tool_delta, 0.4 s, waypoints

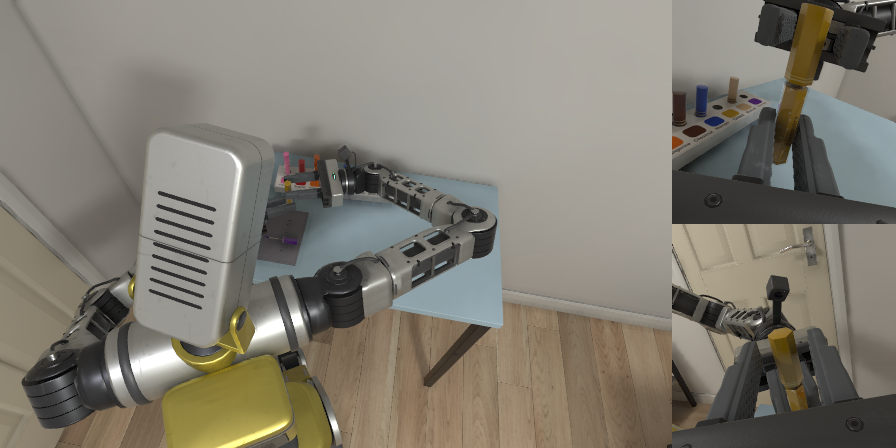R -85 785 618, -99 0 -16, -16 0 99, 36. L -89 849 618, 94 0 33, 33 0 -94, 15. Base. Camera 999, 3 84 55, 100 -3 0

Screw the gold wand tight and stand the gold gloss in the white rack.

R501499501503483500500 L500500500500500500485 B500500500
